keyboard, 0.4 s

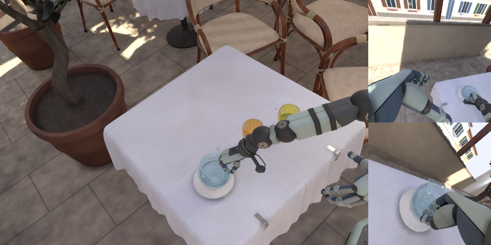R 0 974 573, -8 99 -7, -99 -7 15, 0, tips 13 32 105, 17 44 105, 3 45 105, -10 56 102. L 225 621 335, -40 67 63, 66 -27 70, 81, tips 13 10 103, 18 -89 104, 3 -89 105, -11 -90 102. Camera 1060, -13 76 64, 99 16 0

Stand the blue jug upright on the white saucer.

R> d1 f10 s4 k2 l1 x1
